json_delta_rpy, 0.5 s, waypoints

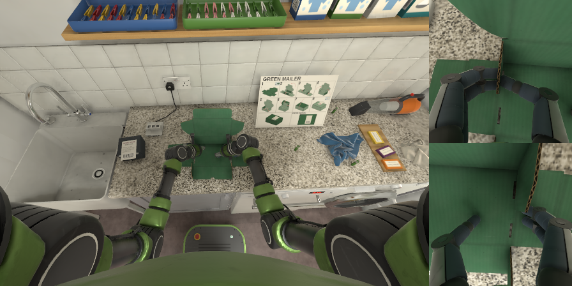R 526 -70 21, 28 1 -96, 15 -99 3, 71, tips 0 -44 145, 12 43 146, -12 45 145. L 572 115 39, 62 10 -78, 3 -99 -10, 0, tips 0 6 127, 12 -9 129, -12 -8 131. Base. Head 0 60. Camera 94 1 895, 50 0 -86, 0 -100 0

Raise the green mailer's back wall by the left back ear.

{"right": {"position": {"x": -4.8, "y": -1.9, "z": -17.5}, "rotation": {"roll": -0.8, "pitch": 1.0, "yaw": -0.3}, "grip": 0.56, "thumb": {"thumb_x": 0.0, "thumb_y": 0.4, "thumb_z": 0.9}, "index": {"index_x": 0.0, "index_y": 0.4, "index_z": 0.0}, "middle": {"middle_x": 0.0, "middle_y": -2.9, "middle_z": 1.4}}, "left": {"position": {"x": -0.4, "y": 0.2, "z": -13.5}, "rotation": {"roll": 0.2, "pitch": 0.5, "yaw": -0.2}, "thumb": {"thumb_x": 0.0, "thumb_y": -10.8, "thumb_z": -6.0}, "index": {"index_x": 0.0, "index_y": 12.2, "index_z": -4.6}, "middle": {"middle_x": 0.0, "middle_y": 13.0, "middle_z": -10.0}}}
